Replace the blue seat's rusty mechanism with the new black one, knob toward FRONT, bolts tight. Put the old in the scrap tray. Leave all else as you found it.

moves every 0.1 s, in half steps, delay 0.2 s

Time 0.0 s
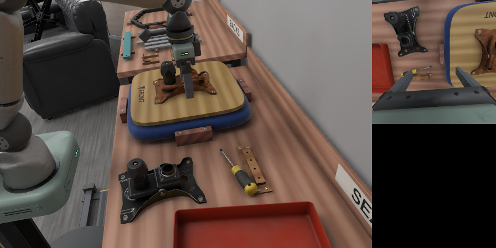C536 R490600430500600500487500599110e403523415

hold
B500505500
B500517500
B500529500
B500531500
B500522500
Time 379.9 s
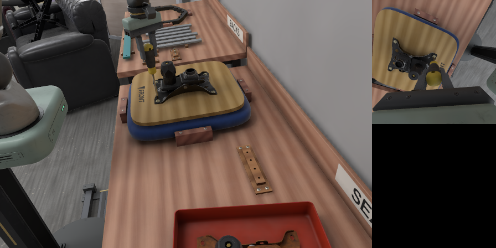C536 R460595477500600500440500420031e399483437

R500498500500386500500
R500498500500396500500e507500491
R500500500500412500500
R500502500500426500500
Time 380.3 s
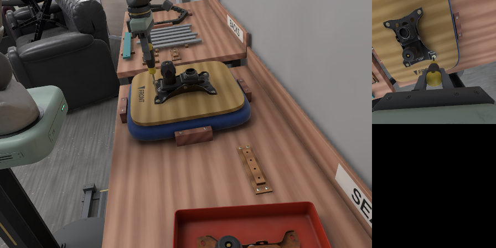C536 R460595477500600500512500401031e400483434

R500508498500456500500e514506486
R500514500
R500510500
R500504500
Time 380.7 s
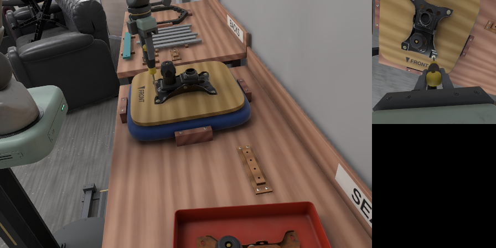C536 R460596477500600500553500415031e403483432

hold
hold
hold
R500504500500550500500
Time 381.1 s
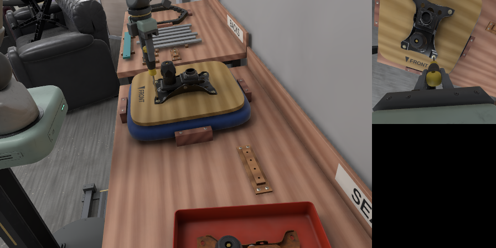C536 R460596477500600500553500415031e403483432

R500504500500600500500
R500504500500618500500
R500504500500620500500
R500504500500620500500
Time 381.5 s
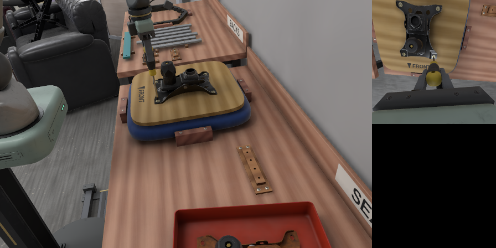C536 R460596477500600500509500400031e401483434

R500504500500620500500
R500504500500620500500
R500504502500620500500
R500504502500620500500
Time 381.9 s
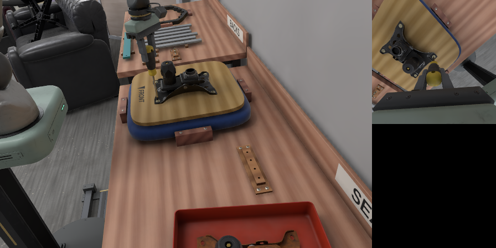C536 R460596477500600500428500431031e399483438

R500504500500620500500
R500504500500620500500
R500504500500620500500
R500504500500620500500
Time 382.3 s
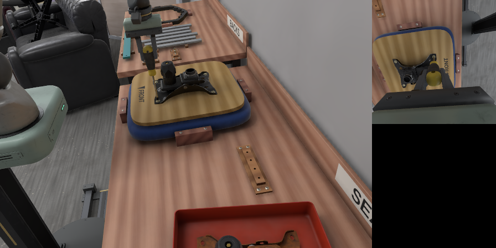C536 R460596477500600500403499524031e398483441

R500504500500620500500
R500504500500620500500
R500504500500620500500e487502524
R500504500500622500500
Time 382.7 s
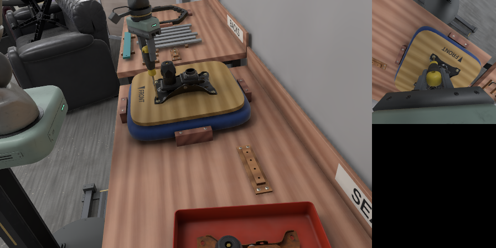C536 R460596477500600500448499586031e396483444

R500504502498620500500
R500504500500620500500
R500504500500620500500
R500504500500620500500
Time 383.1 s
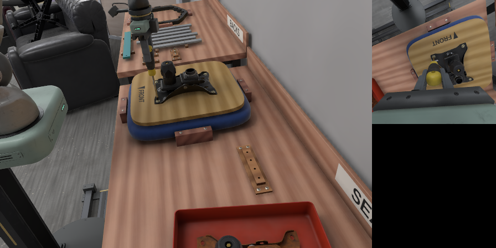C536 R460596478500600500535500594031e394483449

R500504500500620500500
R500504498500620500500
R500504498500620500500
R500504500500620500500
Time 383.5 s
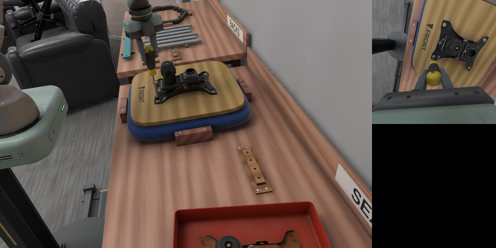C536 R460596477500600500595500531031e392484453

R500504500498620500500
R500504500500620500500
R498502500500612500500
R498496500500570500500
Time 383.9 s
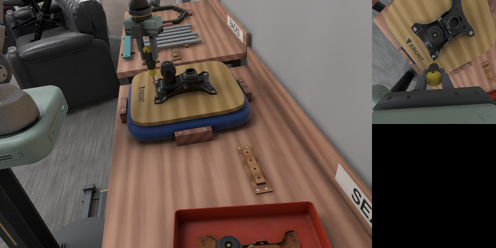C536 R460596477500600500577500436031e389485458

R500490500500518500500
R500488500500456500500
R500494500500406500500
R500498502500386500500
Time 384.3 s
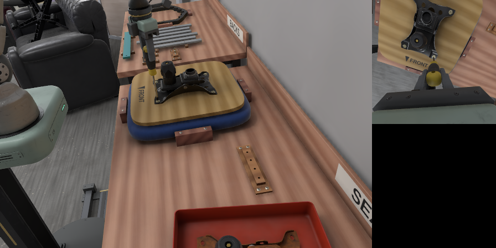C536 R460595477500600500566500425031e388484458

R500500502500384500500
R500500500500384500500
R500498500500382500500
R500498500500382500500
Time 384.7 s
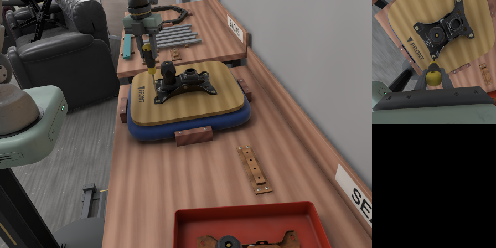C536 R460595477500600500600500492031e391483453

R500500500500382500500e506498489
R500500500500384500500
R500500502500384500500
R500500500500382500500
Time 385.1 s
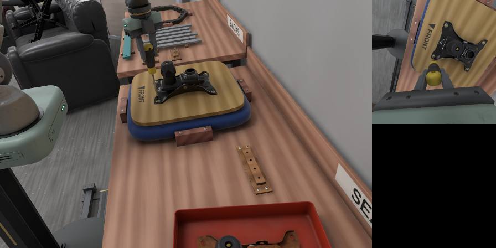C536 R460595477500600500568500573031e392483449

R500500500500382500500
R498500500498382500500
R500500500498382500500
R500500500500384500500
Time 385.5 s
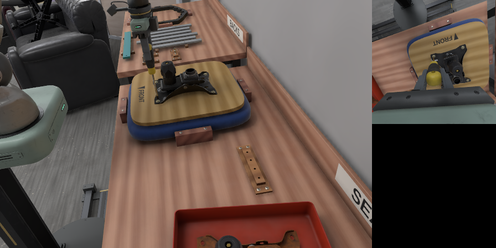C536 R460595477500600500486500599031e394482446

R500498500500384500500
R500498500500382500500
R500500498500382500500
R500500498500382500500
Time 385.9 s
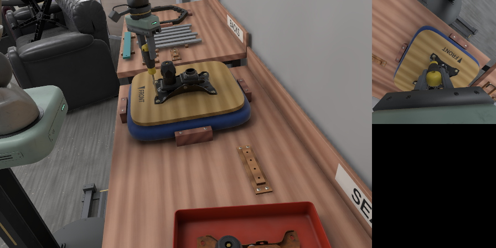C536 R460595478500600500409500541031e396482442

R500500500500384500500
R500500500500384500500
R500500500500382500500
R500500500500382500500
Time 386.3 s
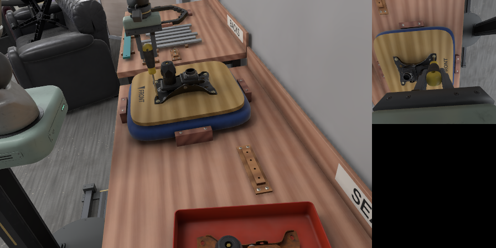C536 R460595477500600500407500465031e398482439

R500500500500382500500e505502491
R500500500500382500500
R500498500500384498500
R502498498500396500500
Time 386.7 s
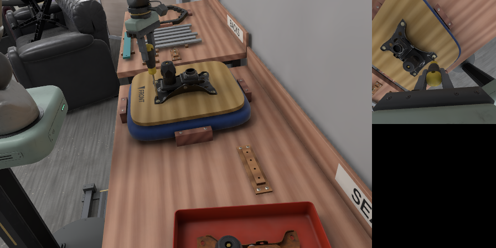C536 R460595477500600500470500405031e400483436

R500500500500410500500
R500502502500426500500
R500510500500458500500e514504488
R500514500
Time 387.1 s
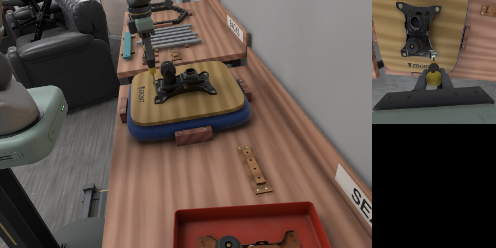C536 R460595477500600500543500410031e401483433

R500510498
hold
hold
hold
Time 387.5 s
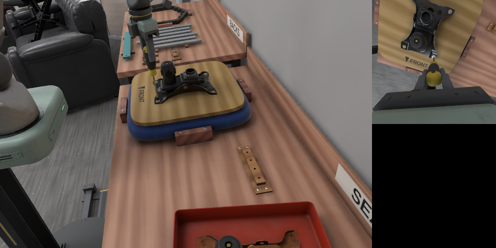C536 R460596477500600500553500415031e403484432

hold
R500504500500520500500
R500504500500544500500
R500504500500564500500
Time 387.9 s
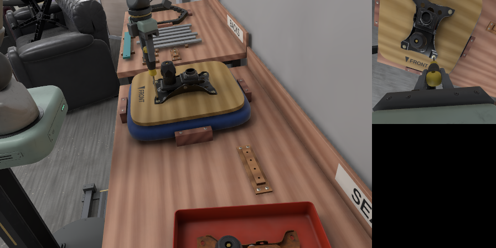C536 R460596477500600500545500410031e403484432

R500504500500580500500
R500504500500586500500
R500504500500584500500
R500504500500568500500
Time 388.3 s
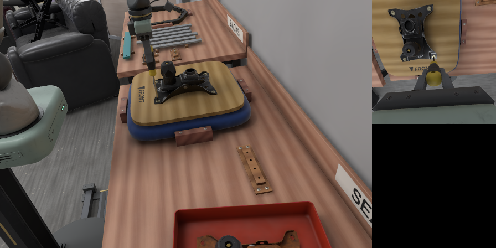C536 R460596477500600500498500400031e401483435

R500504500500548500500
R500500500500486500500
hold
hold
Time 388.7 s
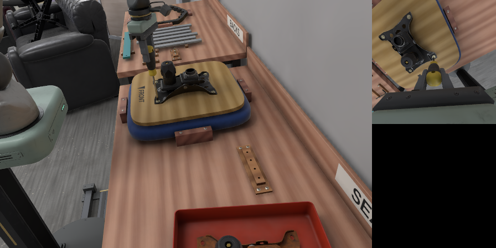C536 R460596477500600500476500403031e401483436

hold
hold
R500502500500520500500
R500506500500538500500
R500506500500542500500
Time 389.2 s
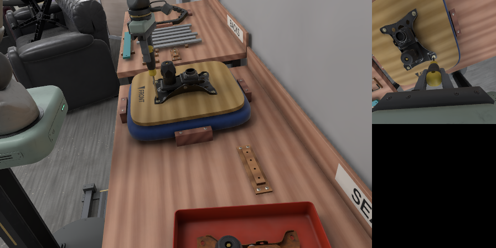C536 R460596477500600500478500402031e401483436

R500506500500542500500
R500506498502532500500
hold
hold
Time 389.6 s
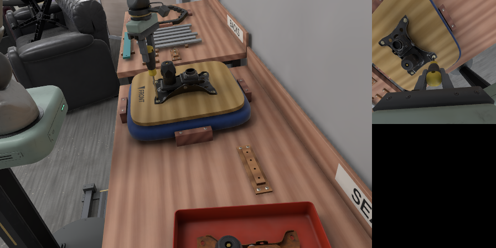C536 R460596477500600500452500412031e400483436

hold
R502504502500500500507
R502502500500494500500
R500494500500494500500
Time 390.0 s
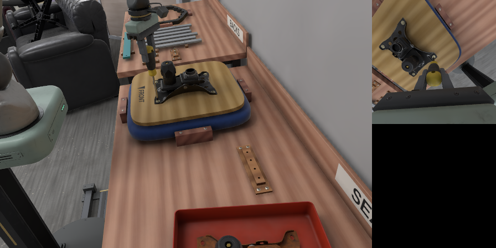C536 R460596477500600500453500412031e400483436

R500482500500502498500
R505464495500532500500
R514452488500562500500
R530462471500582500500
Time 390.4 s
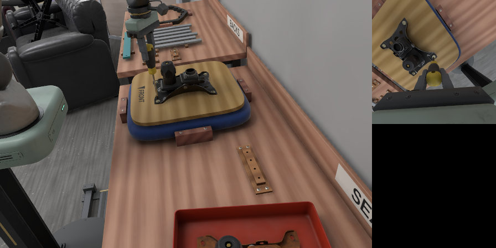C536 R461591476500600500440500420032e398482436

R542482457500592500500
R551496450500596500500
R551502450500596500500
R551504450500596500500
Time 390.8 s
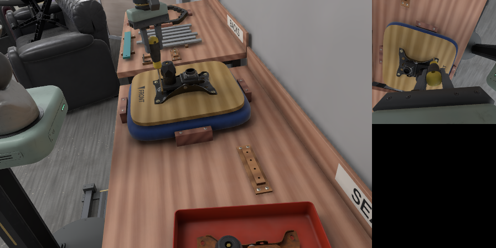C536 R469587468500600500405500469032e398482435

R551504450500596500500
R551504450500596500500
R551504448500596500500
R551504450500596500500
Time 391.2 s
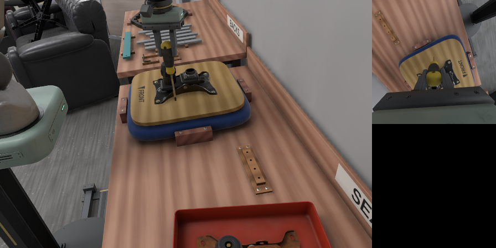C536 R480588457500600501409500541032e404485436

R551504450498596500500
R551504450498596500500
R551504450500596498500
R551506450500596498500e535524515
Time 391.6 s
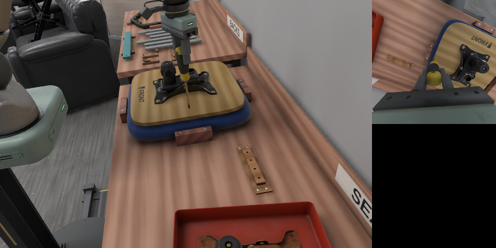C536 R493589444500600500469500595032e412489437

R551510450500596500500
R550518452500596500500
R546528455500598498500
R539542462500596498500
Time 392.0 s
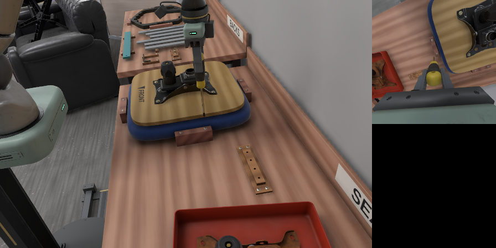C536 R503592435500600500532500595032e421495440

R532554469500596500500
R521562479500596500500
R512566488500590500500
R505562493500566500500
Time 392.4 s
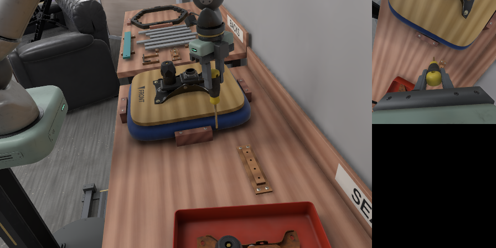C536 R510603428500600500588500548032e430504443

R501554496500538500500
R500540498498518498500
R500528502
R500518502500500500500
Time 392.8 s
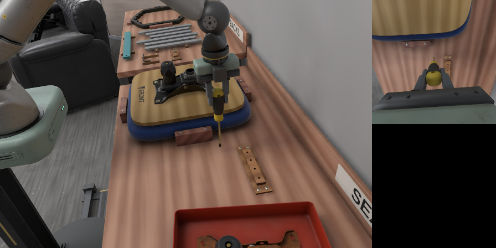C536 R510615427500600500599500515032e435510446

R499508496
R502504486
R504506471
R506510455498500500507
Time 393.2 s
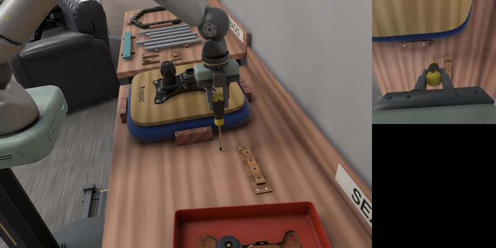C536 R511617425500600501599500515032e436511445

R508514444
R511520438
R513528433
R512536430
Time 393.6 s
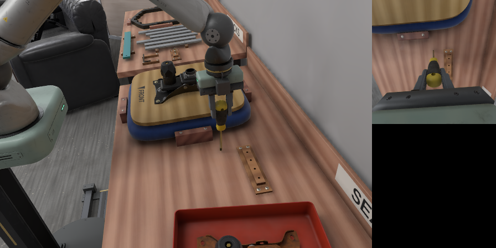C536 R512618415500600500599500515032e439514440

R510544430
R510548432
R511556436
R510562442e530550469
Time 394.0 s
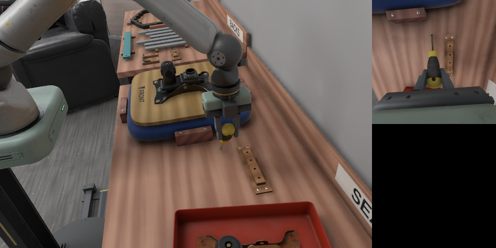C536 R515629398500600500599500515032e445521431

R507566450
R506566461
R505566467
R503562477
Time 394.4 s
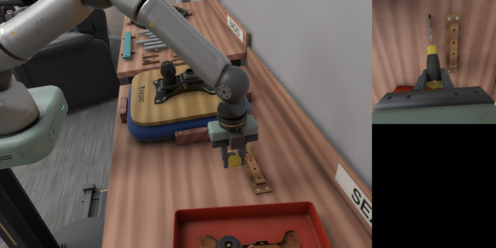C536 R517644388500600500599500515032e451532424

R502556486
R503546490
R501534494
R500518498
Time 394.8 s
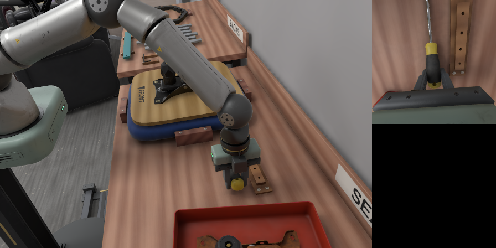C536 R517654385500600500599500515032e454541420

R500506500
hold
hold
R500500500500500500514
hold
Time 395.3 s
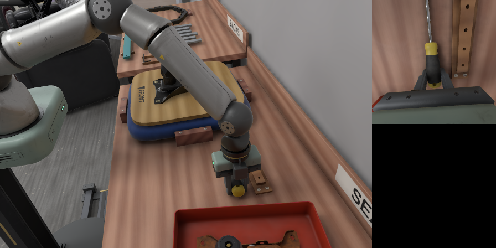C536 R517656385500600500599500515032e455542419

hold
hold
R500486500
R500460500
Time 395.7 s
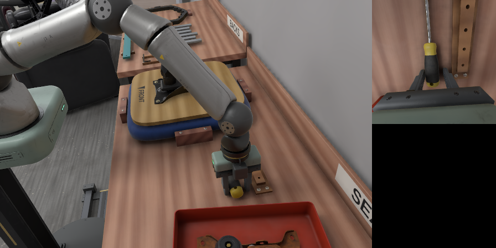C536 R517656385500600500599500515046e455542419

R498436500
R492418501
R482410505
R469410509
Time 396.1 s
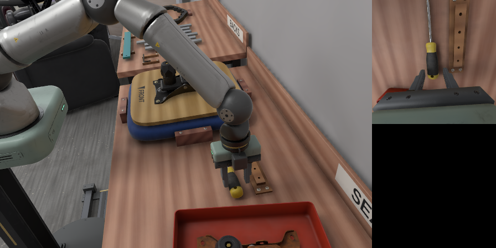C536 R516644385500600500599500515046e451533421

R457420510
R449432513
R449444513500500500540
R453454511500500502540
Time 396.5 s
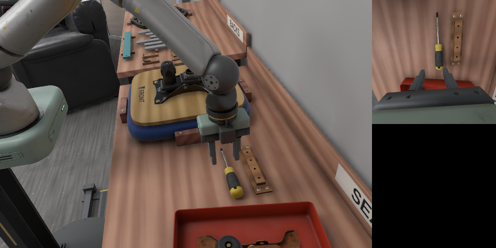C536 R508626387500600500599499515046e442517425

R461464510500500502540
R469472509500500500526
R481482505
R492494501
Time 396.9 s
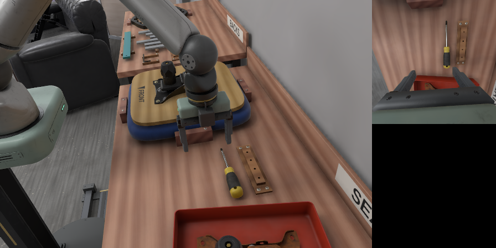C536 R498617390501600500599499515110e435507427

hold
hold
R500500500
hold
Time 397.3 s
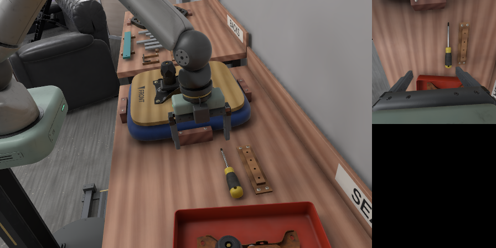C536 R498616390500600500599500515110e434506427

hold
hold
hold
hold
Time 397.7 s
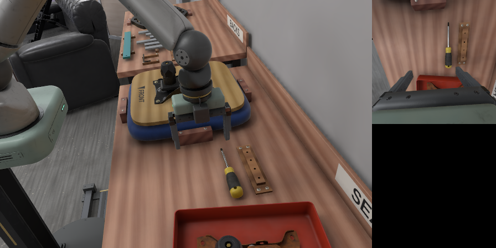C536 R498616390500600500599500515110e434506427

hold
hold
hold
hold
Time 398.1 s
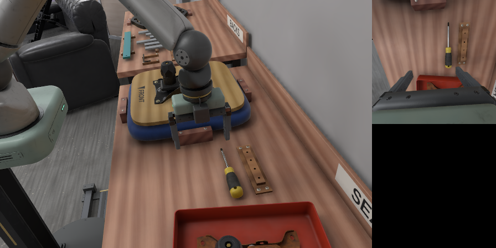C536 R498616390500600500599500515110e434506427

done
